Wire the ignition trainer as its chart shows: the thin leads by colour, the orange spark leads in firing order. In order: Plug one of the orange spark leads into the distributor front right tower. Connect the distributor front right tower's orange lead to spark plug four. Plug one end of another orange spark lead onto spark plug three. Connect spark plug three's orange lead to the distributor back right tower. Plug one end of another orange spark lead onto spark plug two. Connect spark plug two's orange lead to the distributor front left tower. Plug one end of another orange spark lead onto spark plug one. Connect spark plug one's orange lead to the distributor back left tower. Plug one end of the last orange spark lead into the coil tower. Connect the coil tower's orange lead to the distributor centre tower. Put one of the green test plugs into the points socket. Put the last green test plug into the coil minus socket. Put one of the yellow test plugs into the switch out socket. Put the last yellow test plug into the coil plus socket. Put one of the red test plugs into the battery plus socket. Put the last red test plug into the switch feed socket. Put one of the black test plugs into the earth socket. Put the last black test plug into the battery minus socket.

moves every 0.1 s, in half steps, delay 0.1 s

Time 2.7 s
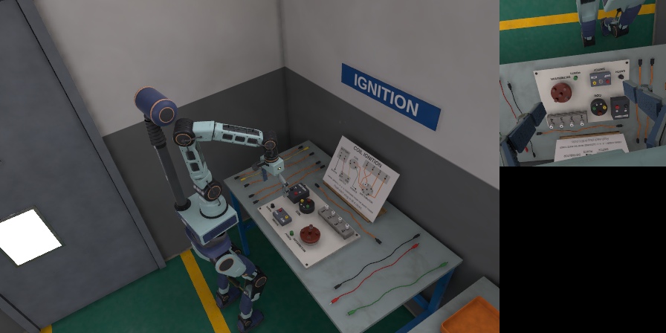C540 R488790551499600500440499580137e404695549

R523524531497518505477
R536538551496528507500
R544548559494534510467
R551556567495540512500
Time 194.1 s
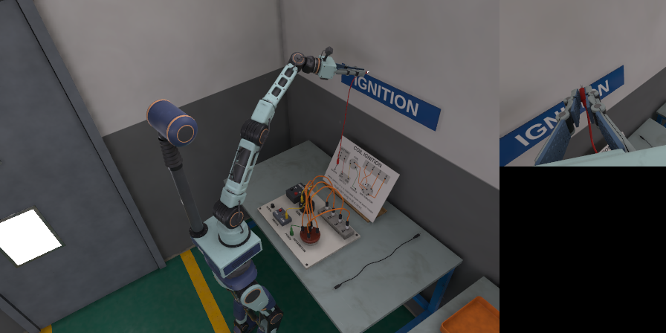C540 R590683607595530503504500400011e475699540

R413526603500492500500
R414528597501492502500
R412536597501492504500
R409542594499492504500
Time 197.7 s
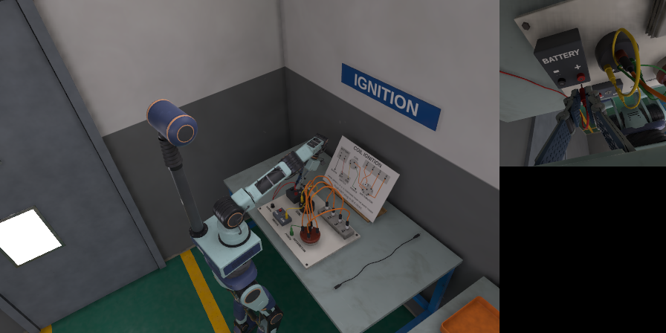C540 R518847610449581472549500413011e509760558

R500500500
hold
hold
R501506502
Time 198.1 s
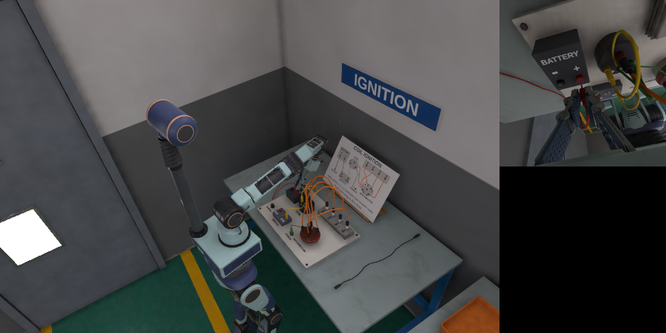C540 R518847609450582472549500413011e509761558

R501510502502500501500
R500512500
R500508500
R500510500
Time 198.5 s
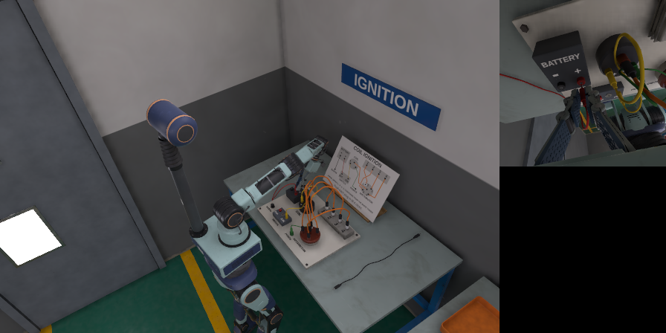C540 R518849610449581472549501413011e510762558

R500510500
R500512500
R500512500
R500516500
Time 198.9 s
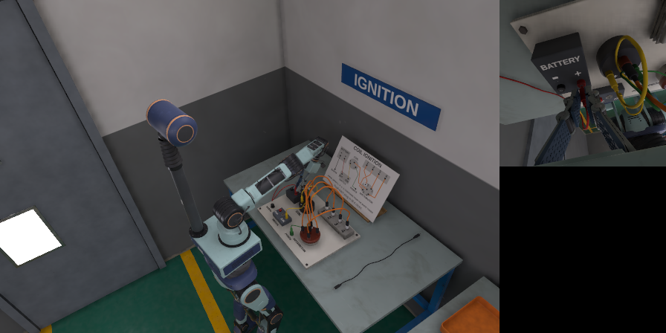C540 R518850609449581472549501413011e510764558

R500518500
R501516502
R501520502
R500524500
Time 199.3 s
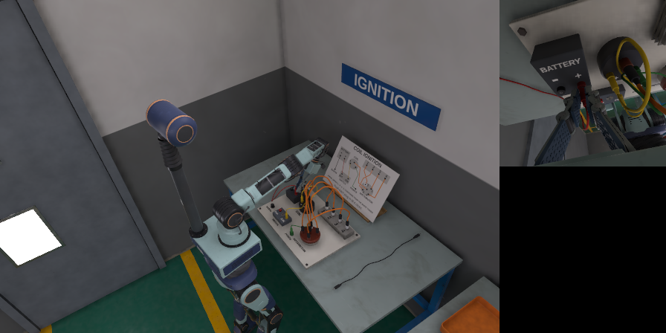C540 R518852609448581472549501413011e509766559

R500526500
R500524500
R500530500
R502502501500500500500
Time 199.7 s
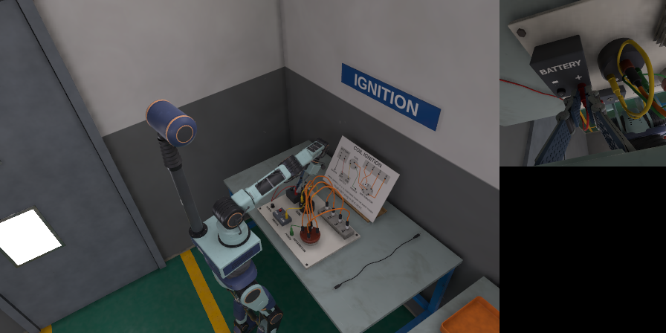C540 R518853610448581472549501413011e509767560

R501502502
hold
hold
hold
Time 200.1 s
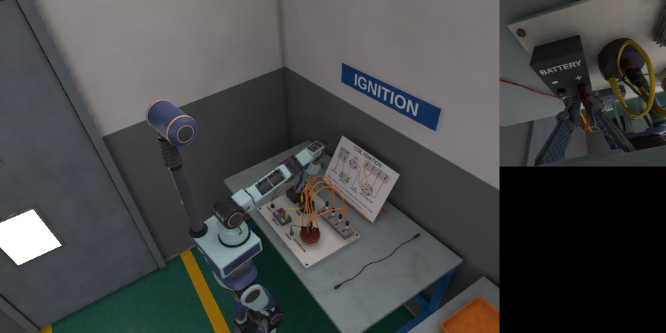C540 R518853610448581472549501413011e509767560

hold
R500500500
R500500500501500498500
R500498500
hold
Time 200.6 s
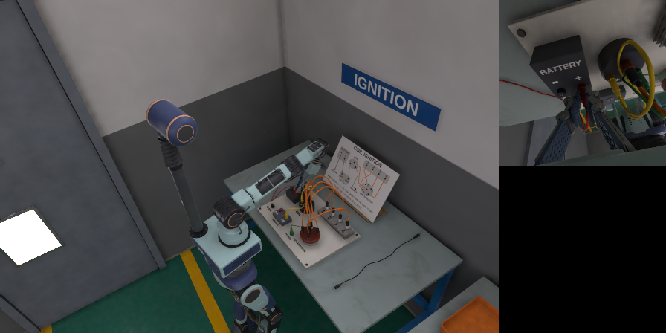C540 R518853610449581472549501413011e509766559

hold
hold
R500498500500500500513
hold
hold
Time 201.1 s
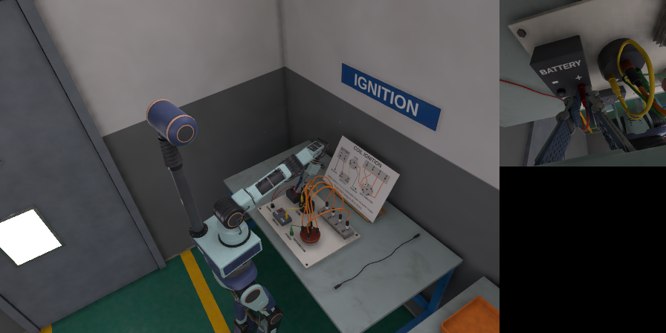C540 R518853610449581472549501413011e509765559

hold
hold
hold
R512480507
R524456514503496495500
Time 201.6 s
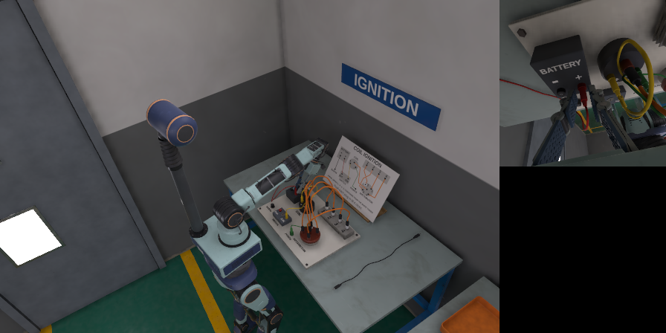C540 R518853610449581472549501413024e509765559

R530434519509488485500
R530424521515480478500
R521430517519474470500
R512444513524472467500
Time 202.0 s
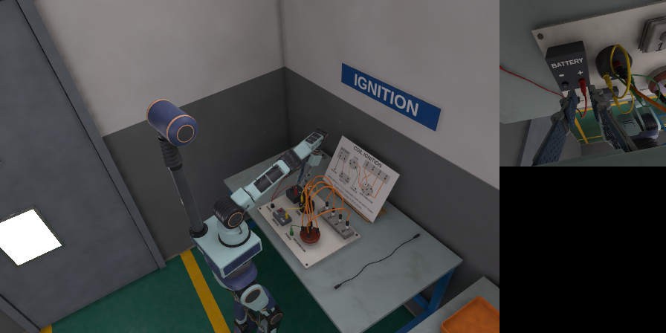C540 R524840613459588474556502417024e507756559

R502454508530468465500
R497464505533468467500
R495470503535466468500
R495478503538466470500
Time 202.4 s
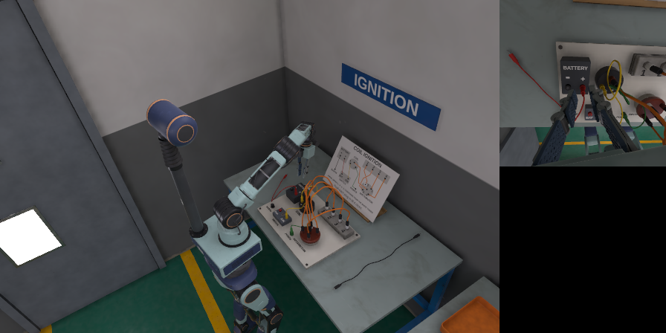C540 R525830616488599488574501433024e504729547

R495484503540468473500
R493490504541468477500
R497496511542470479500
R502502522542472481505
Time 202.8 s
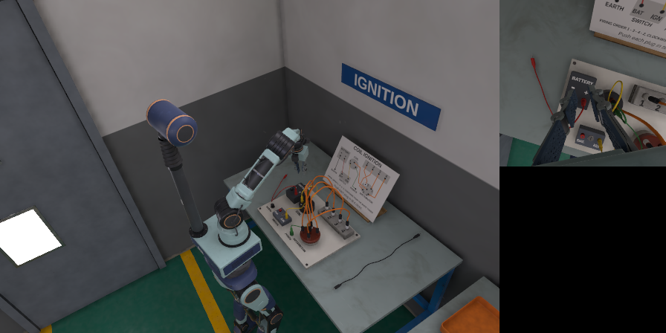C540 R524826616507599513587501451024e499712531

R513518550541480483500
R519532574536486487506
R502540572529490490500
R483536552523494494500
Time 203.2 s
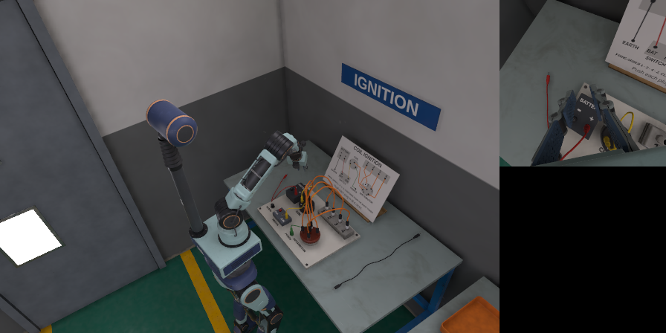C540 R526830626516587547595500468030e498710529

R470530537519498495500
R472524534515502494500
R471524541515506494500
R468532543517512494500
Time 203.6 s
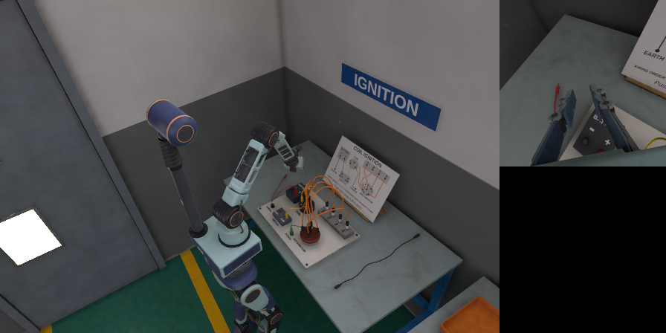C540 R521837635518578560596501471030e482709550

R461540549516518492500e388546616
R455546557516522492500e362564621
R452550560516524492500e349584612
R452556560516528490500e354596592
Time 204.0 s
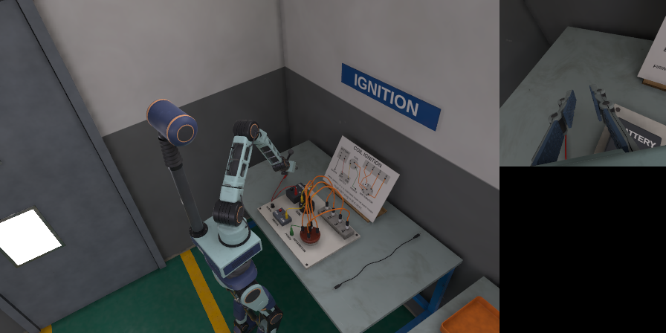C540 R513845645528569566592501460030e461718573

R455558557516526490500e369602569
R460564546512522491500e379608552
R471562532509516494500e406594535
R480554520505512497500
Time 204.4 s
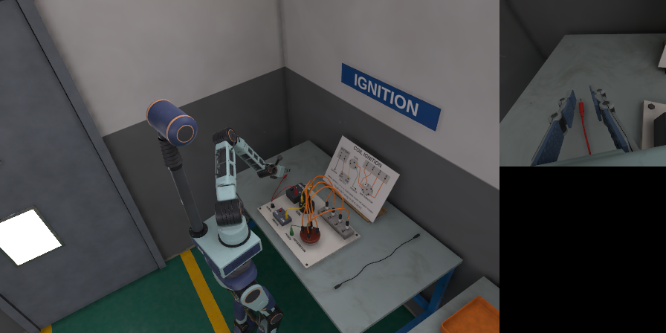C540 R505855655543560567585500447030e433739588

R490542509
hold
hold
hold
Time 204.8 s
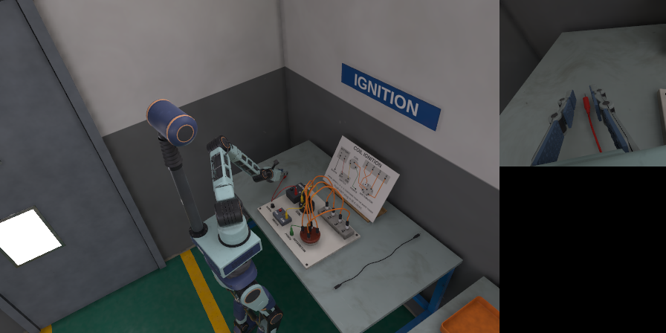C540 R502864660549557566581500441030e426750591

R500512500
R501522502
R501530502
R500534500
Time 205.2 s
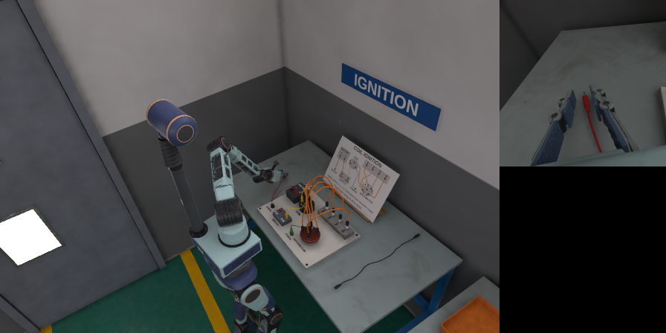C540 R502867660549557566581499441030e426752592

R499534498
R500526500500500500470
R500514500
R500504500
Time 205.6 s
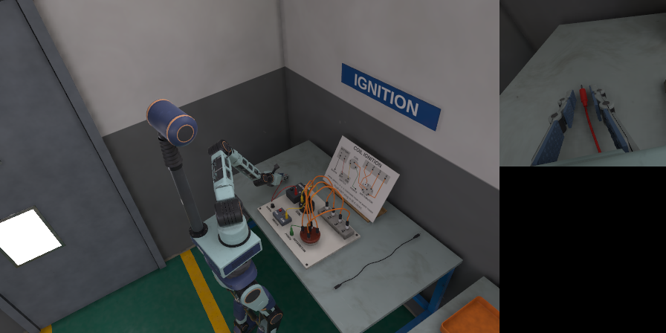C540 R502873660549557566581499441028e426758593

hold
hold
hold
hold
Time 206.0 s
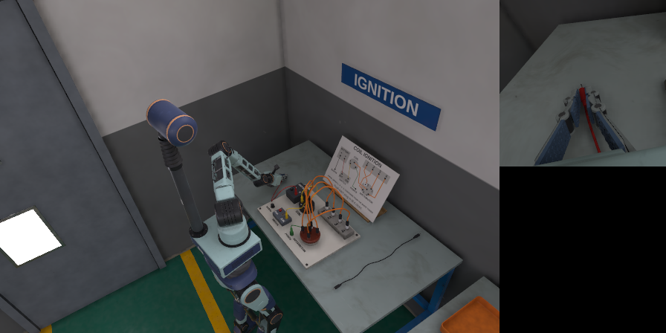C540 R502873659549557566581499441011e426759593

hold
R501482498497506503500
R505460495495514503500
R512442489493526506500
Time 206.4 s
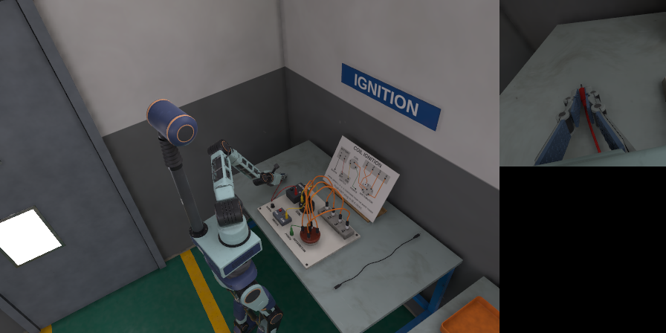C540 R502871659550558564579500438011e425757593

R512442482490536509500
R515444478487542514500
R516442475488544516500
R518442473489546515500
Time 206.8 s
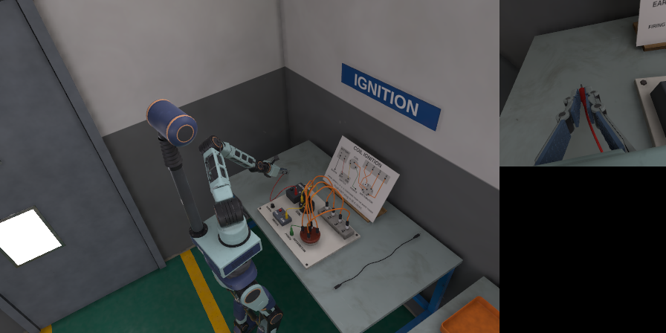C540 R505859655559567544560500420011e417747589

R518444473490548517500
R519446468490546519500
R523446463491548521500
R525442454494550526500
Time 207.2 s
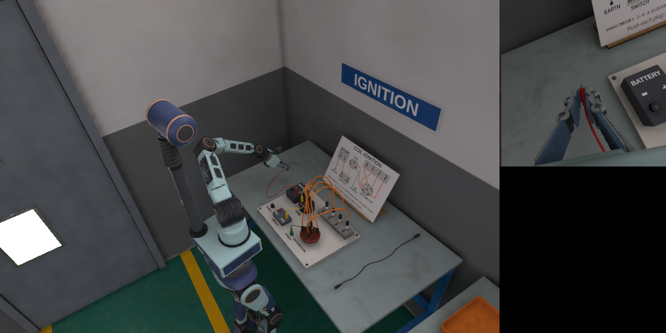C540 R509847649560578518529500404011e410747587

R525440446495550530500
R527440435496550534500
R527442429499546535500
R522446420504544538500
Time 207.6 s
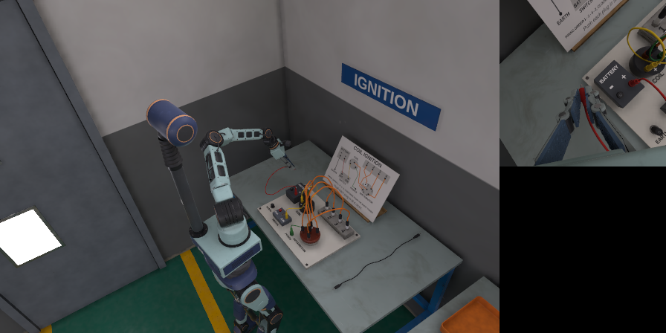C540 R514835638546589498497500400011e420739586

R518450409508542539500e575432472
R510458402511540541500e571432463
R499466403513538542500e569432455
R481478404517538543500e559432449
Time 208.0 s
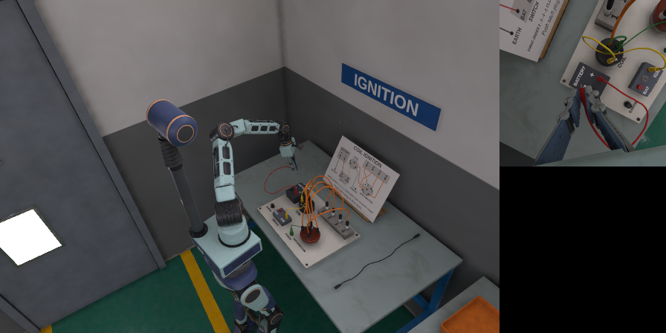C540 R517824617514599494463500407011e435724580

R462494411521538540500e547440449
R435516426522540536500e527448452
R417536443523540531500e516458457
R416550456522538527500e516470465
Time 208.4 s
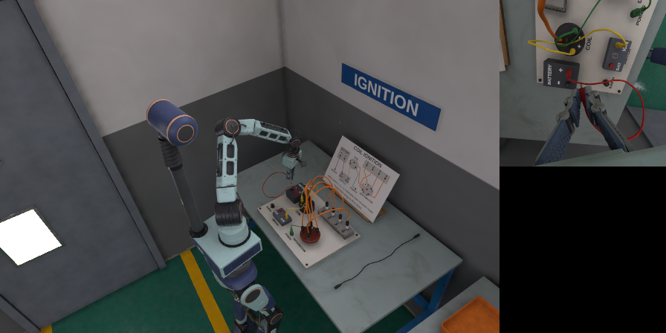C540 R506824600486598511437500422011e445710569

R424560456523538525500e528480472
R449564447527538524500e555494481
R469566438528534522500e581512493
R491562442525528516500e590532505
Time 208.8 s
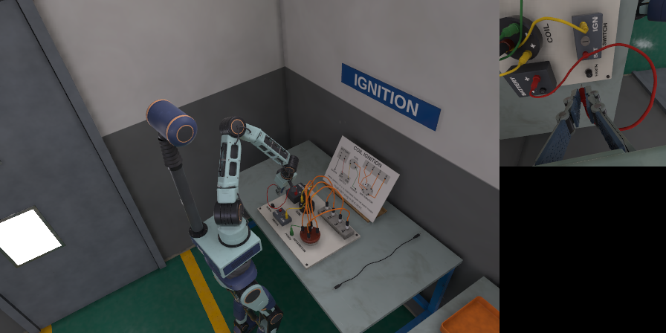C540 R492837589475590535418499443011e452706563

R501560454520520511500e587548517
R504552474512510507500e565550520
R503544487505504503500
R500526494
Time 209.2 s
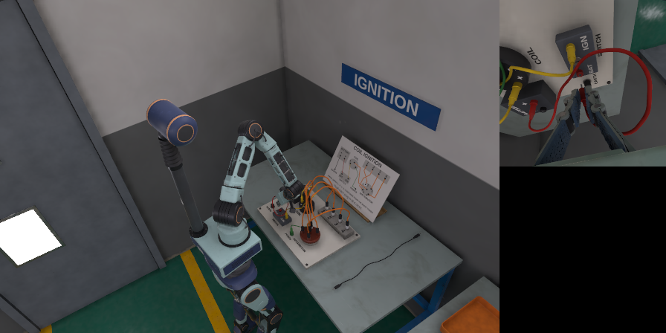C540 R492850581474583549411499454011e469714566

R499508498500502500500
hold
R500500500
hold
R500504500
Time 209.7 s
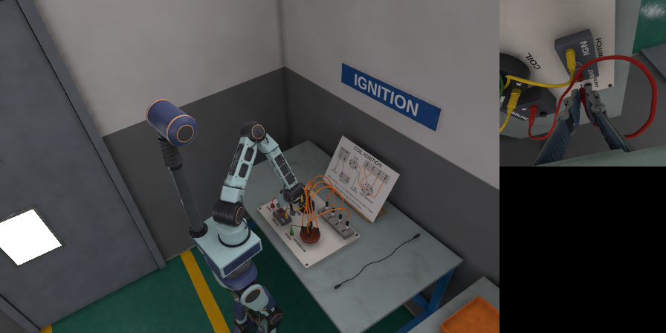C540 R492852580474583550411499455011e472717567

R500510500502500499500
R500512500
R500510500
R500508500
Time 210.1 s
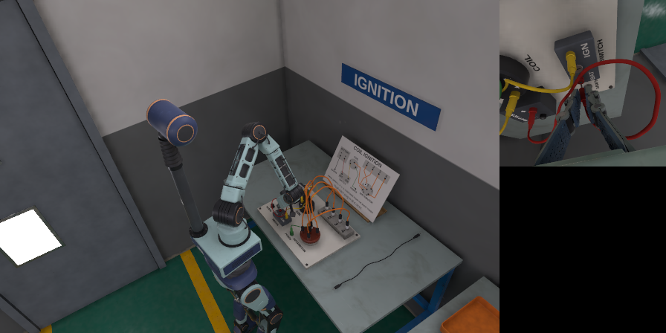C540 R492854580474582551411500455011e473719568

R500510500
R502512499
R502512499
R501512502500500500500
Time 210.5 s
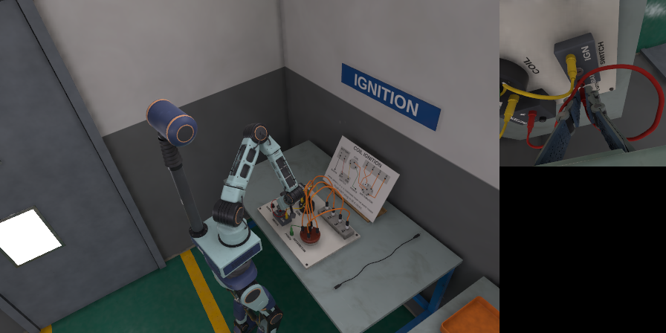C540 R492855580474582551411500455011e474721569

R501514502
R501514502
R501518502
R501520502e500522515
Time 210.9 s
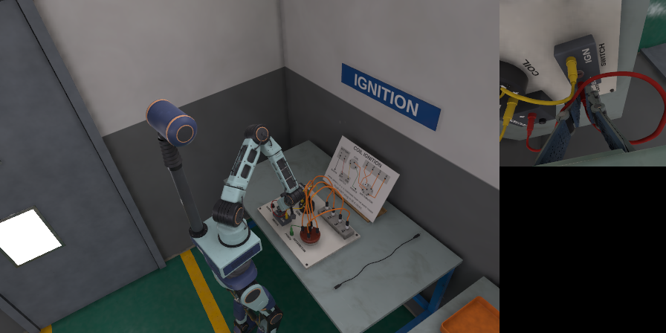C540 R492857580473582551411500454011e476722569

R501522502e491530527
R501522502e484536533
R501502502500500500500e501496498
R501500502496500499500e501486487
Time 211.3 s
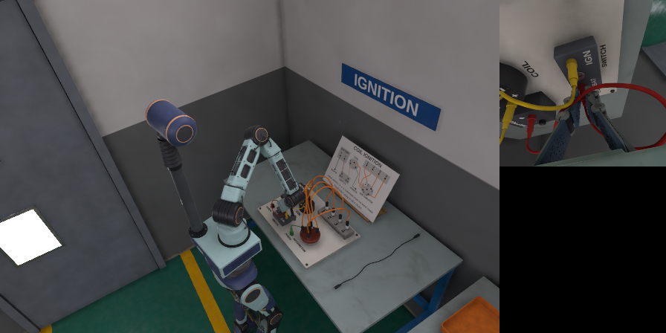C540 R492858580473581553411500455011e475727573

hold
hold
hold
hold
R500500500
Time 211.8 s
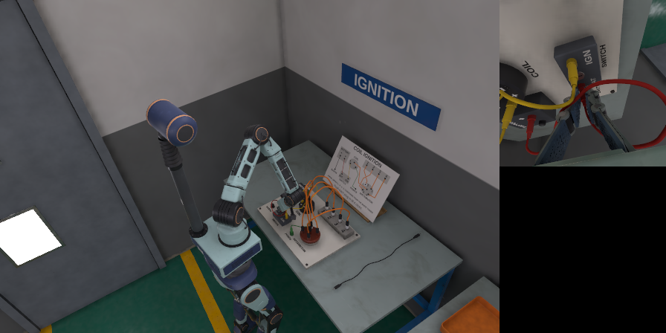C540 R492858580473582551411500455011e475725571

R500498500
hold
hold
R500498500500500500513
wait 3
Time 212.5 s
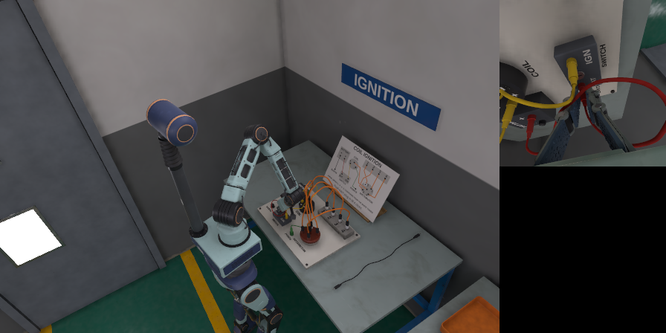C540 R492858580474582551411500455013e475724571

hold
hold
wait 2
R507480488
R514456474
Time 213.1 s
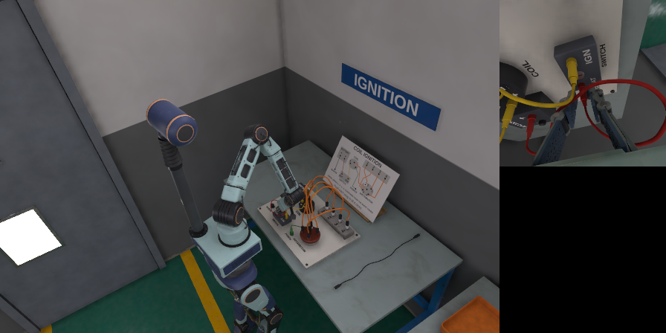C540 R492857580473582551411499454024e475724571

R517430462
R519414460502500499500e481436451
R520392460502500501500e470426440
R518380464505500503500e459422430
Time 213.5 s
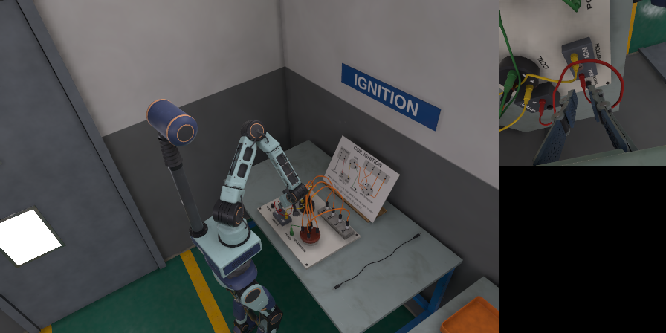C540 R496841572474581552411500455024e472713563

R512374476505502505500e448422420
R507370488507504504500e438424413
R501370498507506504500e432430404
R500374500505508505500e428436389
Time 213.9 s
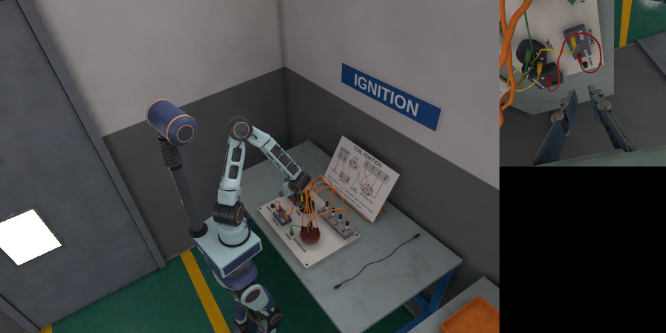C540 R499817568474579556410501457024e461696546

R502398491503510503500
R505430478498512501500
R507448471496514499500
R511462456491516498500
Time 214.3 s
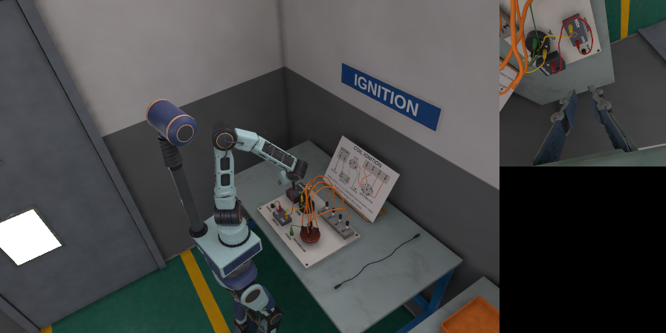C540 R499795566478578559407500464024e448684519

R519474437485518498503
R529488420478524495500
R534502408469530494503
R537512404461534494500
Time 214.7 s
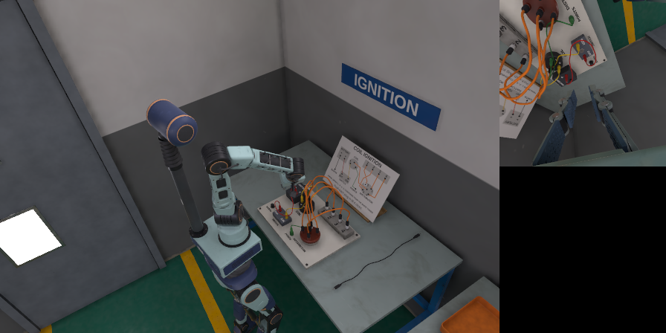C540 R504789550490586551402500481028e442684487

R541522403456536497500
R539530413453536502500
R539534421450536505500
R539538428450538507500
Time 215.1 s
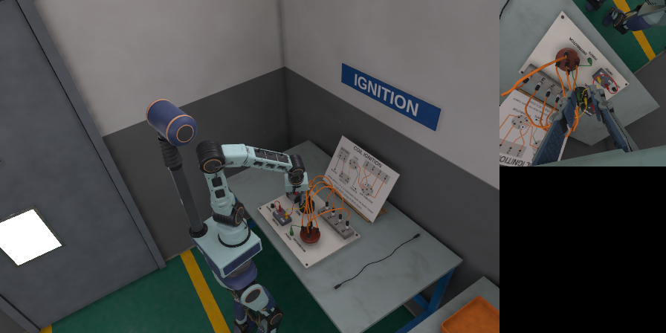C540 R513794530501598522400499508028e438684489

R540542432451538511503
R541548434452538515500
R542552437455538516500
R541556436456538520500
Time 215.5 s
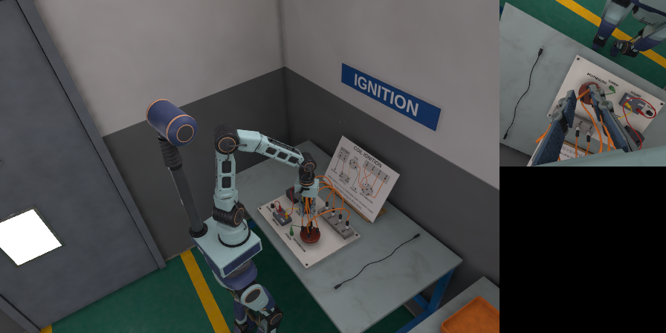C540 R520802517496600492405499532028e450684513

R543560435458538521503
R545568435464538522500
R544574433468536521500e638620578
R543580429473534522500
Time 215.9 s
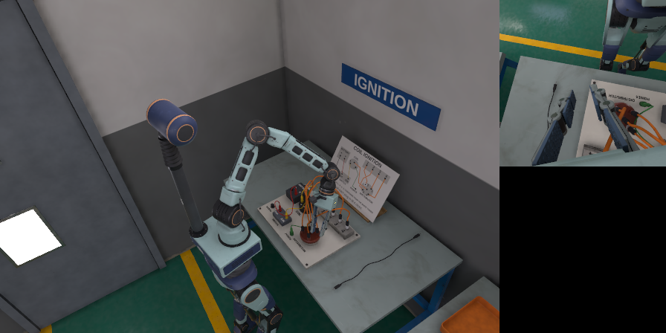C540 R531816502471589465421498561031e477700541

R545586426475534521500
R544592424479532522500
R542594425483528521500
R538594432486526516500
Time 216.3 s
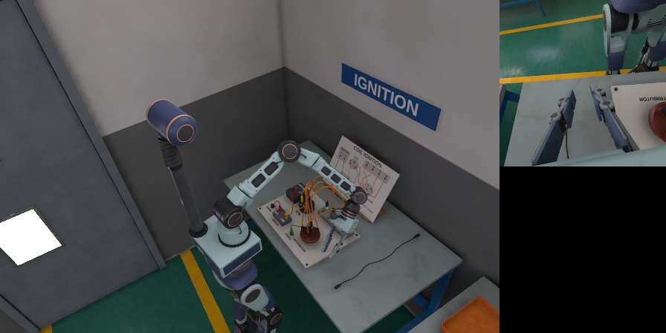C540 R541835486446574460439499579031e507731544

R535598435489524513500
R529590445492520510500
R522576459496514507500
R514560474497508503500
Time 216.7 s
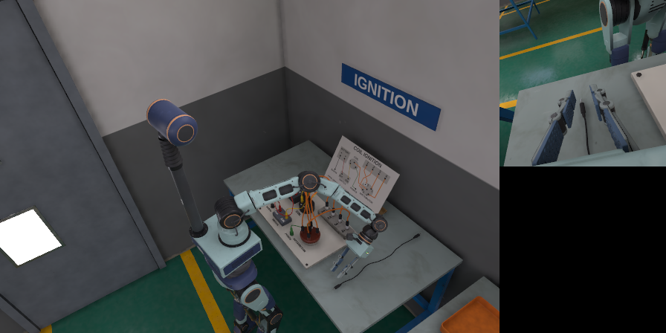C540 R547855473432564465454499589031e524762528

R509548485498504501500
R505528497
hold
hold
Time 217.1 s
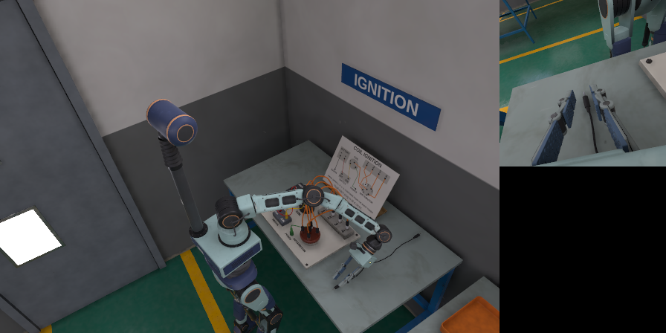C540 R549864470430563466457500590031e527775519

hold
hold
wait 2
R502500499
hold
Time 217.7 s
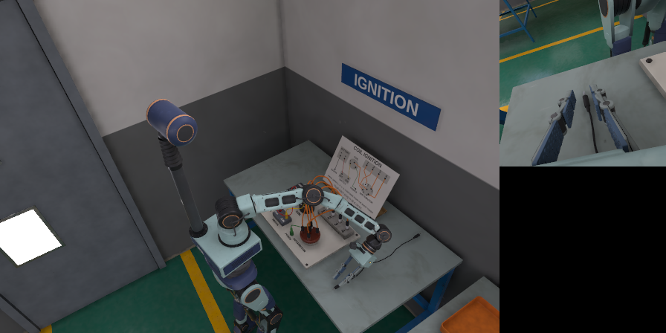C540 R549864470430563466456500590031e527774519

hold
R498508499500498500500
R496520499500496500500
R496530501e498524507
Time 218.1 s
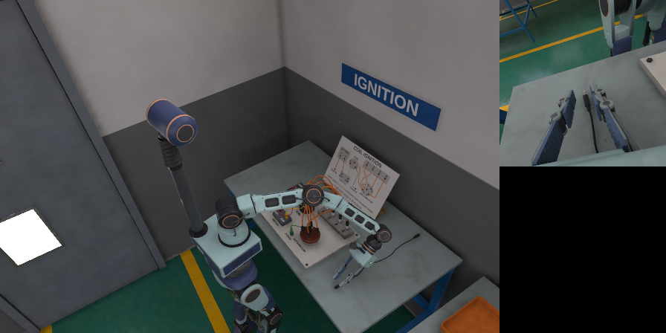C540 R549864470430563466456500590031e527775519

R498536501500496500500
R500534500
R500528500502498499469
R500514500
